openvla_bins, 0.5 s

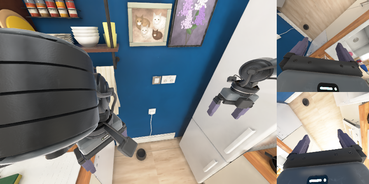R 381 98 416, -1 82 58, 99 10 -12, 94. L -88 177 276, 1 83 56, -71 40 -58, 94. Base. Camera 1580, 0 -83 -56

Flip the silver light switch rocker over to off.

128 128 128 128 128 128 255 128 128 128 128 128 128 255 218 135 146
